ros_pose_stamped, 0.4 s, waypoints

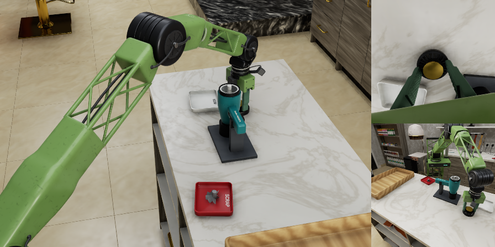R 1083 140 23, 0 -1 -100, -21 -98 1, 56. Base. Camera -140 -896 1057, 56 60 -57, 72 -69 -3
pose: {position: {x: 1.0832, y: 0.1400, z: 0.0231}, orientation: {x: 0.995, y: -0.103, z: 0.001, w: 0.003}}
gripper: {position: 0.0563}
base: {forward: 0.0000, left: 0.0000, turn_left: 0.000}

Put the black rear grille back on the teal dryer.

pose: {position: {x: 1.0832, y: 0.1398, z: 0.0233}, orientation: {x: 0.995, y: -0.103, z: 0.001, w: 0.003}}
gripper: {position: 0.0173}
base: {forward: -0.0001, left: -0.0001, turn_left: 0.000}
